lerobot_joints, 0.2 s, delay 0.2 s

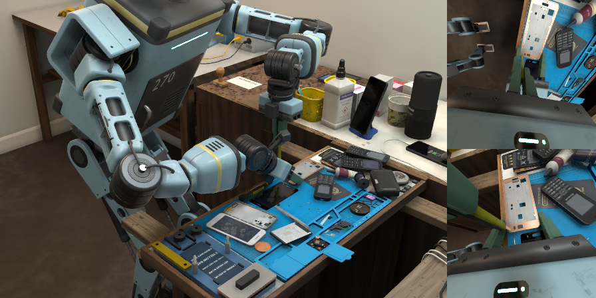R joints 77 33 -79 106 -120 38 -7, 459 26 780, 20 74 -64, 97 -26 0, 67. L joints 108 19 -86 109 80 -93 -17, 428 26 884, 3 -1 -100, 96 -26 3, 6. Torso joints 398. Base. Camera 945 -1145 1535, -45 76 -47, 86 51 0
{"right_j1.pos": 77.0, "right_j2.pos": 33.0, "right_j3.pos": -78.6, "right_j4.pos": 106.3, "right_j5.pos": -119.5, "right_j6.pos": 38.0, "right_j7.pos": -7.4, "right_grip.pos": 61, "left_j1.pos": 108.0, "left_j2.pos": 19.4, "left_j3.pos": -86.2, "left_j4.pos": 108.6, "left_j5.pos": 80.1, "left_j6.pos": -92.9, "left_j7.pos": -16.7, "left_grip.pos": 5, "t1.pos": 397.5, "forward.pos": 0.0, "left.pos": 0.0, "turn_left.pos": 0.0}

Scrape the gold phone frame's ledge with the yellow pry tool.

{"right_j1.pos": 77.0, "right_j2.pos": 32.9, "right_j3.pos": -78.7, "right_j4.pos": 106.3, "right_j5.pos": -119.5, "right_j6.pos": 38.0, "right_j7.pos": -7.4, "right_grip.pos": 52, "left_j1.pos": 109.9, "left_j2.pos": 20.2, "left_j3.pos": -83.5, "left_j4.pos": 109.4, "left_j5.pos": 84.7, "left_j6.pos": -96.0, "left_j7.pos": -14.7, "left_grip.pos": 0, "t1.pos": 397.3, "forward.pos": 0.0, "left.pos": 0.0, "turn_left.pos": 0.0}
